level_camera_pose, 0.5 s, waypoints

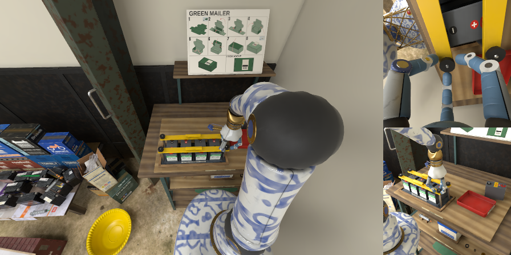R 170 560 383, 0 100 -1, 67 1 74, 34, tips 0 -25 146, 21 12 147, -21 13 146. Base. Camera 1549, 0 74 67, 100 0 0
R543640346500600499567501574034t500500500i500500500m500500500 B500500500

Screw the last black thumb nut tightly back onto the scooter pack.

R543640346500600499456501590035t500499501i501501500
